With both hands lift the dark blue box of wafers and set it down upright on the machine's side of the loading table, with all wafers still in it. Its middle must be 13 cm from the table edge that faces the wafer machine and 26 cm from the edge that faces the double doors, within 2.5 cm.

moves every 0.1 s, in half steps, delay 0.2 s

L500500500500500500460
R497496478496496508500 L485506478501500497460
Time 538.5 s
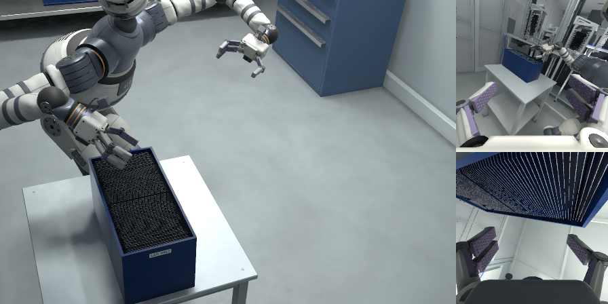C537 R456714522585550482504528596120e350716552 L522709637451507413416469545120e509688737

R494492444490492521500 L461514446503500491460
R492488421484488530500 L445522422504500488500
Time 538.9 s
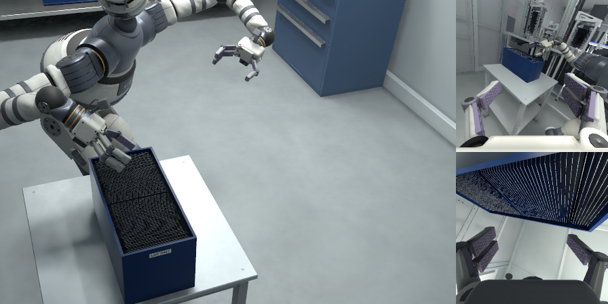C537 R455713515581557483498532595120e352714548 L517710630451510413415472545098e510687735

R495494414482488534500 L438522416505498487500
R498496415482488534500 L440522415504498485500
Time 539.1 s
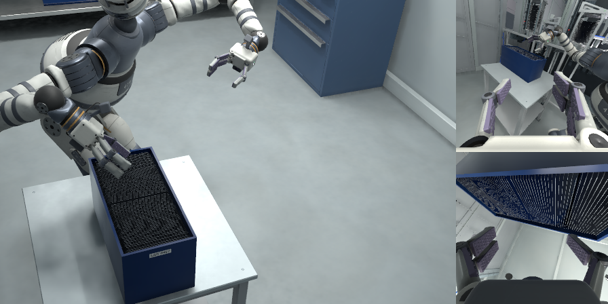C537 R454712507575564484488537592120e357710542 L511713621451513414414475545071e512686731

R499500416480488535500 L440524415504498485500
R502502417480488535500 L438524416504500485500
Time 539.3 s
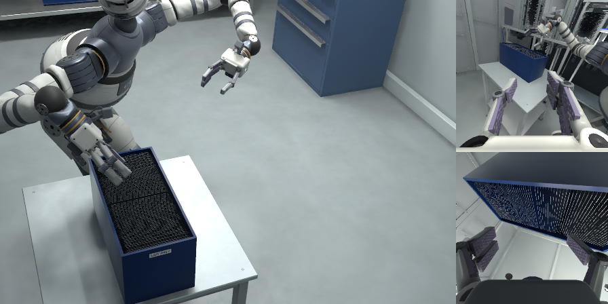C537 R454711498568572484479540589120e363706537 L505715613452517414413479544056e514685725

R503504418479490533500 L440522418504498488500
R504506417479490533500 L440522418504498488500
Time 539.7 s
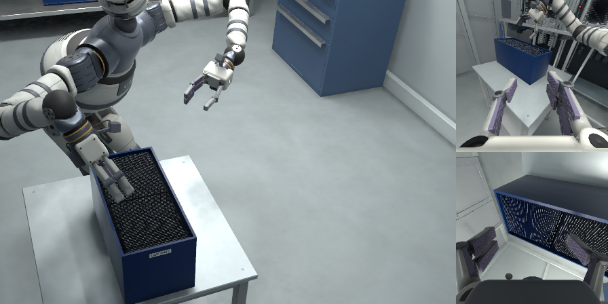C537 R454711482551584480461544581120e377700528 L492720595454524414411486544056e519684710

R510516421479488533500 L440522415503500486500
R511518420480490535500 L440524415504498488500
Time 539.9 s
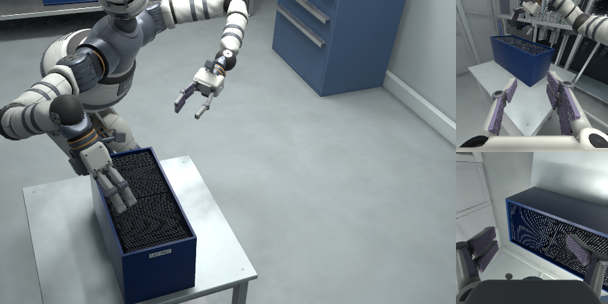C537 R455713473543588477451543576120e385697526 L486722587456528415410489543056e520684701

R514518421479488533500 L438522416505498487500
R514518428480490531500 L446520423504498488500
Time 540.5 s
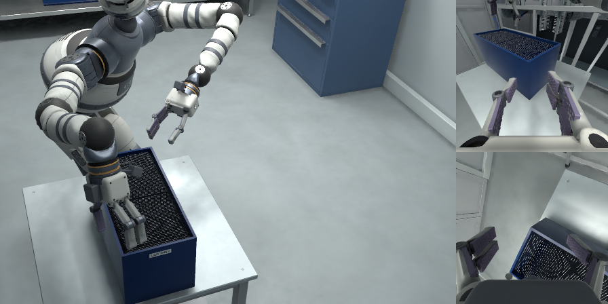C537 R459718452517593466430536562120e411690523 L470729563460537416410499543056e515684673

hold
hold
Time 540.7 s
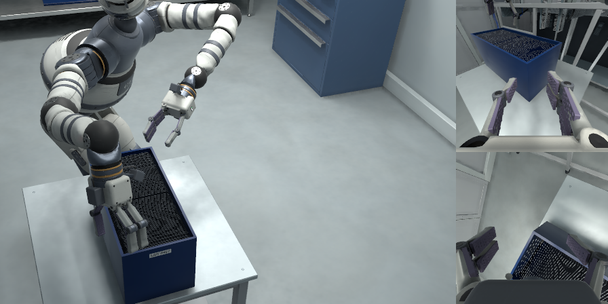C537 R459719451516592465429535561120e414689523 L469729562460538416410500543056e514684669

hold
R500506500501500502500 L500502500
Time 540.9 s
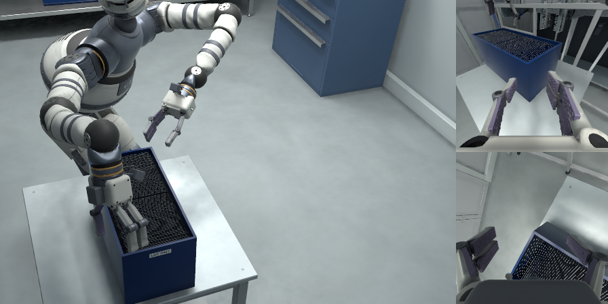C537 R459718451515592464429536560120e413690523 L469729562461538416409500543056e514684669

R499532506508500504500 L496506493
R498560511513500505500 L493512486
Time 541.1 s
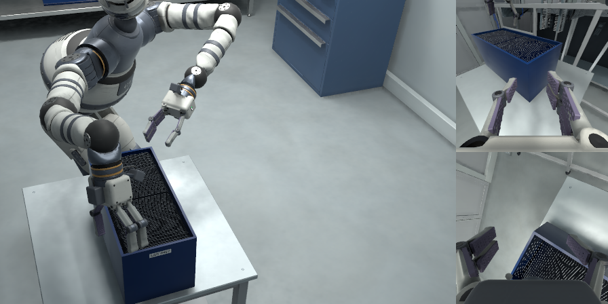C537 R459719451515592464429536560120e413690523 L469729562461538416409500542056e514684669

R499578513517500508500 L490516478
R501580516519500507500 L490518478
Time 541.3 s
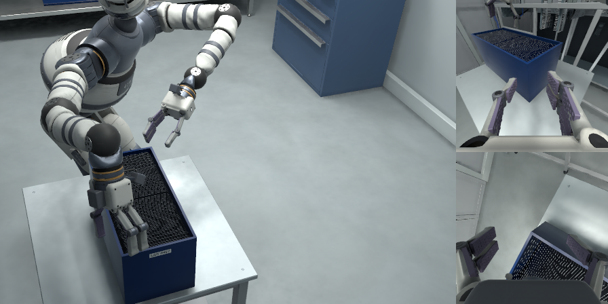C537 R459725452513594468428531562120e414691523 L468730561461538416409500542056e514685668

R505568518516500506500 L493518478
R504552524512500504500 L491518480
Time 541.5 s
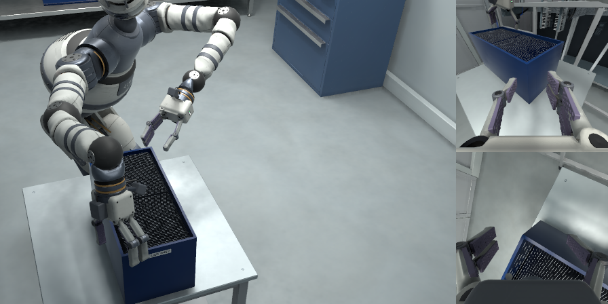C537 R459731453511596473427527563120e415692523 L467732559461538416410500543056e513686667

R506526534513500505500 L492514481
R507504546516500506500 L493512486
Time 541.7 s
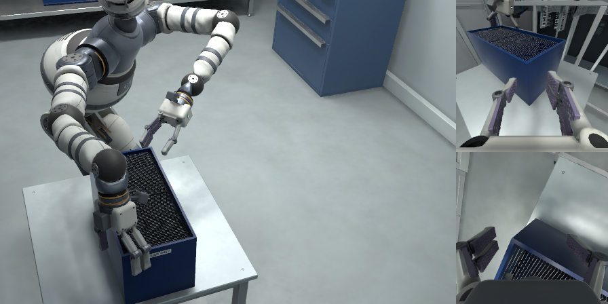C537 R459738455509597478427522565120e417695523 L467733556461538416410500543056e513688664

R506492549519500507500 L495508486
R504490548519498507500 L494506485
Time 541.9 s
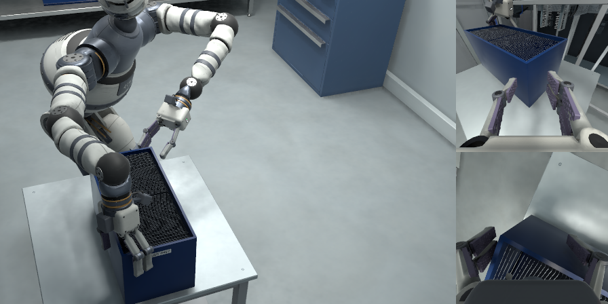C537 R460740459507598482427517566120e417696523 L466735554461538416410500543056e512689662

R502492535 L497502485
R503494522504498502500 L499500488497500499500
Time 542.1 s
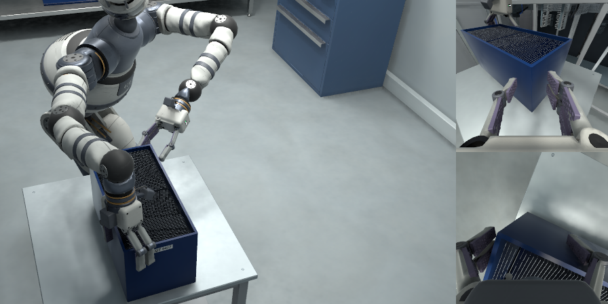C537 R460739463505599489427511567120e417695523 L465736553460538416410500543056e511690661

L504498488
hold
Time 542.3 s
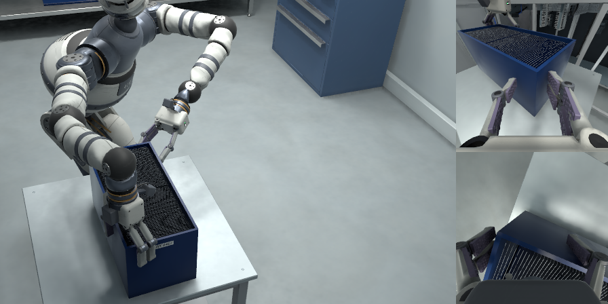C537 R460739466504600491426509567120e418695523 L464736552459538417410500544058e511691659

hold
L503498486500500500490
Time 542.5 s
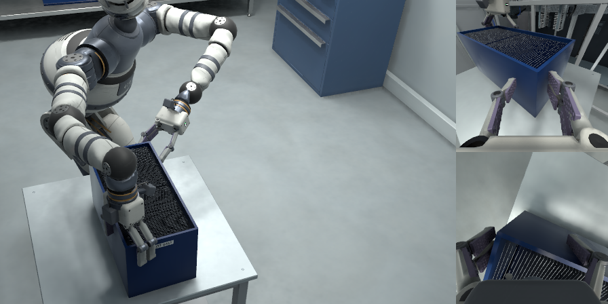C537 R460739466503600492426508567120e418695523 L465736552458537417411501545059e511692660

R505496511 L502498484500506500500
L500496483500508500500
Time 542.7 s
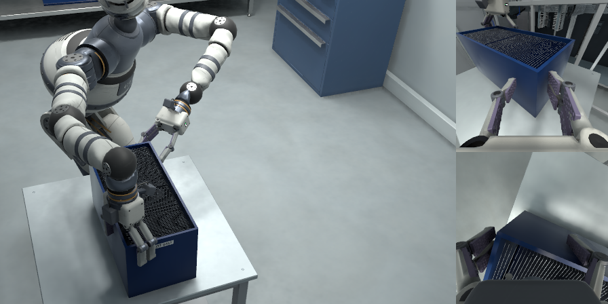C537 R460739466503600492426508567120e418695523 L465736552458536417411501546059e511692660

R505494511 L502494484500506500500
R505488511 L503490483
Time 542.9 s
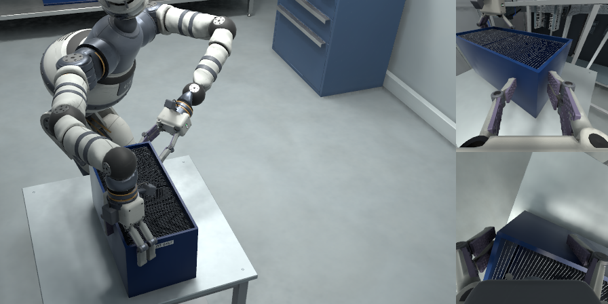C537 R460739466503600492426508567120e418695523 L464736552453536419414501551059e510691659

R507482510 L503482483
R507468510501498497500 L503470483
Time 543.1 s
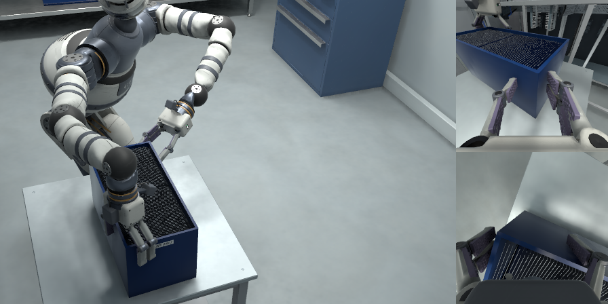C537 R460739466503600492426508567120e418695523 L464736552451537421415501553056e509690658

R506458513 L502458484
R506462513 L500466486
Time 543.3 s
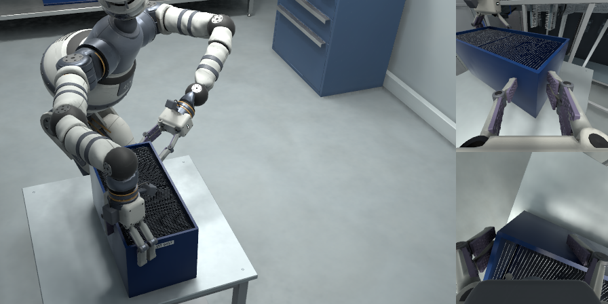C537 R460738466503600493426507567120e419695523 L465735551451537421415501553056e509689658

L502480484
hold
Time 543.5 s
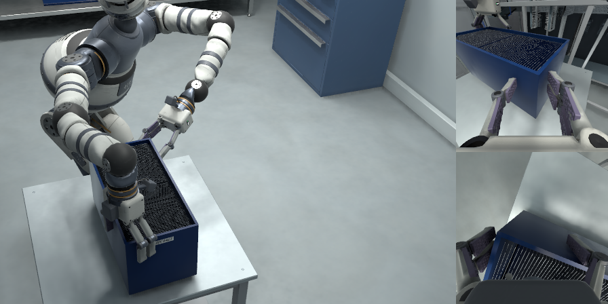C537 R460735467503600493426507567120e420693524 L464732551451538422416501554061e508686658

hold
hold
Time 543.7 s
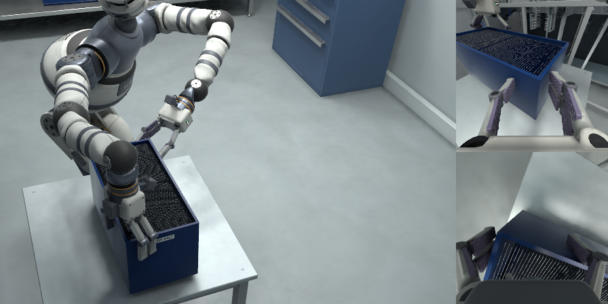C537 R460735467503600493426506567120e420693524 L464732551450538422416501554064e508685657

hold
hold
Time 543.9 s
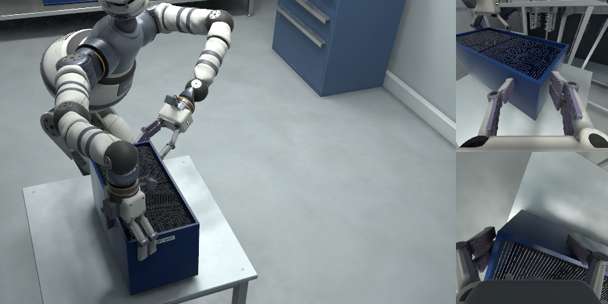C537 R460734467502600494426506567120e420693524 L464732551451538422416501554067e508685657

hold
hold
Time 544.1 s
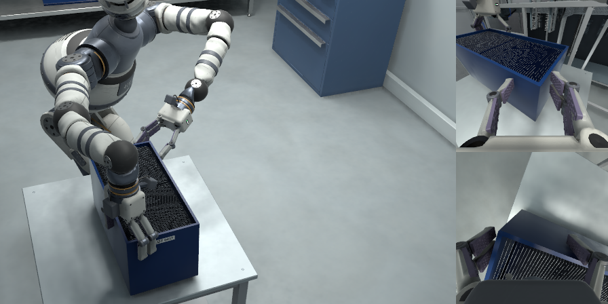C537 R460734467502600494426506567120e420693524 L464731550451537421416501554068e508685657

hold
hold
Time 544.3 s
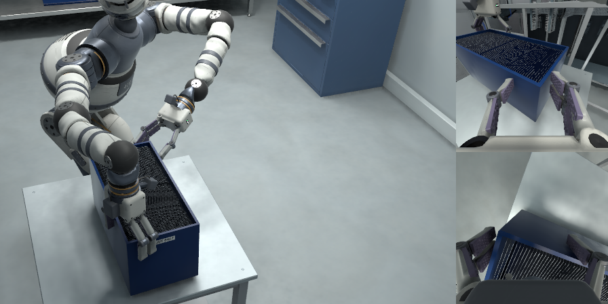C537 R460734467502600494426506567120e421693524 L464731550451537421416501553068e508685657

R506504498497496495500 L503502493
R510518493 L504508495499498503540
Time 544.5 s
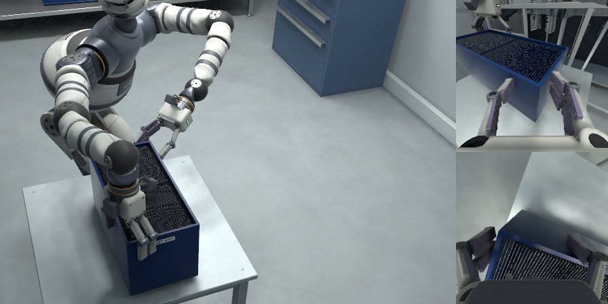C537 R460734467502600494427506568120e421693524 L464731550451537421415501553067e508685657

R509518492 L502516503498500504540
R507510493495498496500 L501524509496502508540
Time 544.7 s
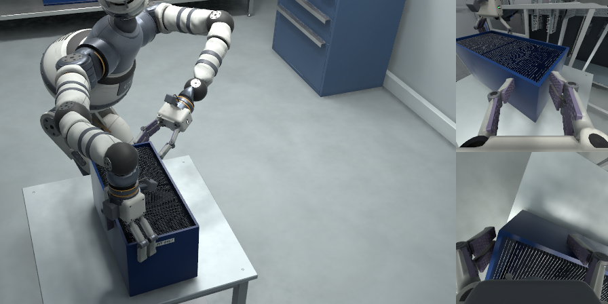C537 R460736466502600494427505568120e421693524 L464731550452536420415500552065e508685657

R504510492 L496534498492502517540
L490540482489500527540
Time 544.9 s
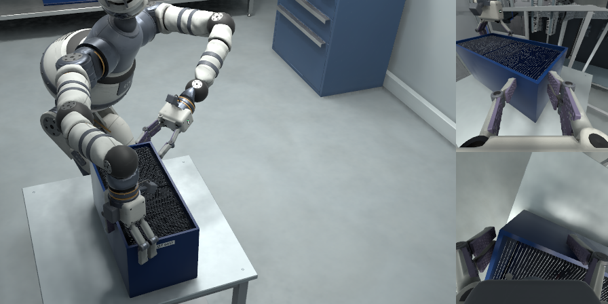C537 R461737466503600494426506567120e422693524 L465731552451534420415500552056e509688658

R504504495496500498500 L486534466484496533540
R502498499 L487536463481494537540e474644491
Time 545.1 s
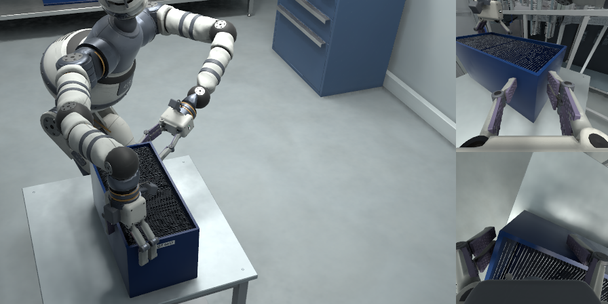C537 R461738466503600493426507567120e422694524 L464735551448528419416496553067e511695659

L488534460482494534526e458632485
L488530460486494529500
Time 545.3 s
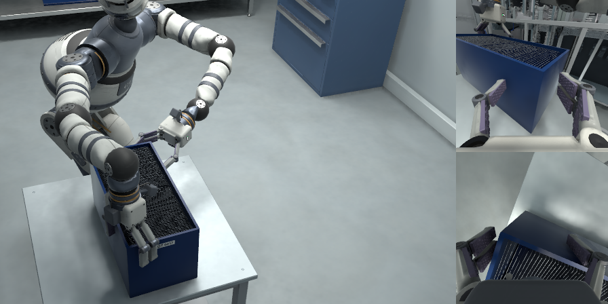C537 R461738465503600492426508566120e421694524 L463739546446513417416487553094e509714657

L487522463493498519500
R501500502502500499500 L495508475
